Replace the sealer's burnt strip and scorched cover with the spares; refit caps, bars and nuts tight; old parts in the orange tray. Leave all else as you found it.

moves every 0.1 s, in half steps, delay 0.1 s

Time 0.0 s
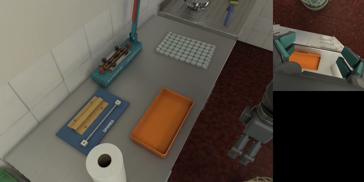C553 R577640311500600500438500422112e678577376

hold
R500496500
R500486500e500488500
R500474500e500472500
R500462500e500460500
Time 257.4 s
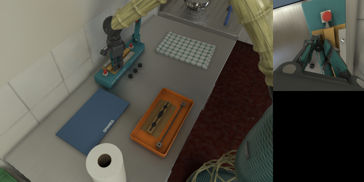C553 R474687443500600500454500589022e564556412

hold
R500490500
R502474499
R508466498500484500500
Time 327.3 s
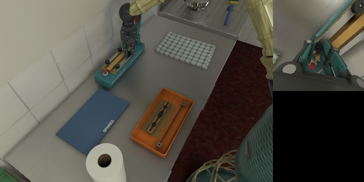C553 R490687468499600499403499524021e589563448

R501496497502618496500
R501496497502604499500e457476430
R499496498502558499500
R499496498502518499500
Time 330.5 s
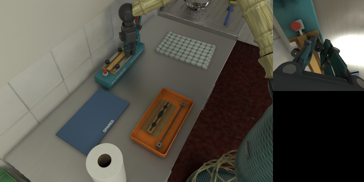C553 R490686468500600499520499402022e602585471

R499498498502612499500e483458466
R499498498502614499500
R500496500502614499500e478454458
R500496500502614499500
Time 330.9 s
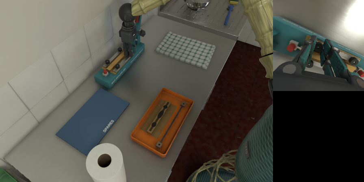C553 R490686468500600499449499414022e599578466

R500498500503616498500e469452446
R499498498503620498500
R499498498502618499500e463454436
R499498498502620499500
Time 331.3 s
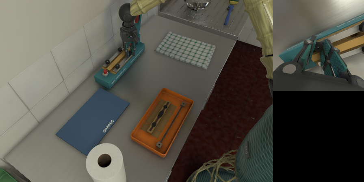C553 R490687468499600500400499495021e591566451

R500498500501620497504e457462430
R501498497501618497500
R501496497501618497500e454468425
R501496497501596497500
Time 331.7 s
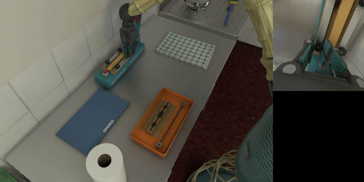C553 R490687468499600499426500567021e584560440

R501496497502550499500
R501496497502514499500
hold
hold
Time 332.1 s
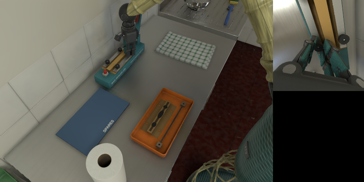C553 R490687468499600500462500593021e579557432

hold
R501496497500450500512e523512535
R501496497500400500500
R501498502500380500500e546532575
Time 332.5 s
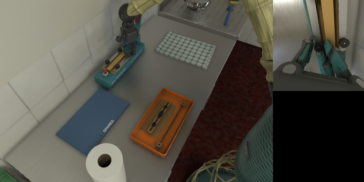C553 R490686468500600500440500580033e581558434

R501502502500380500500
R500502500500382500500e542542573
R499498498500382500500
R502498499500382500500e537546564
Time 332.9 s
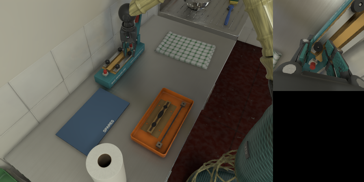C553 R490686468500600500400500503034e590565450

R502500499498382501500
R500500500497384499500e530548555
R499500498500386500500
R499500498500386500500e521544541
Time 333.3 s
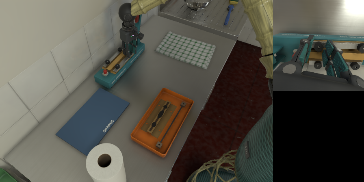C553 R490686468500600500442500418034e598577465

R501498497500386500500
R502498499498390501500e520544535
R501500497498390501500
R499502498500390500500e512540528
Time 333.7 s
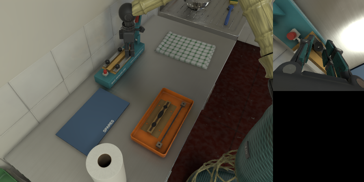C553 R491686468500600500522500403034e603586472

R499498498500392500500
R502500499500392500500e510534522
R500500500500392500500
R501500497500418500481
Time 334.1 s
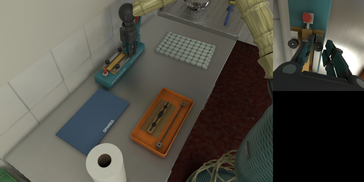C553 R490686468500600500587500450034e604593477

R499498498500500500500e502504503
R501498497500574500500e496486493
R499496498500604500500
R499496498500610500500e490466478
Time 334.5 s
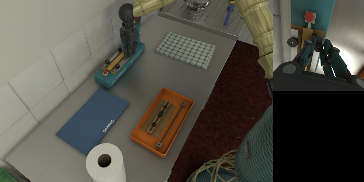C553 R490687468500600500573500432022e604593477

R499496498500610500500
R499496498502608499500e487464473
R499496498502608499500
R499496498502608499500e484460468
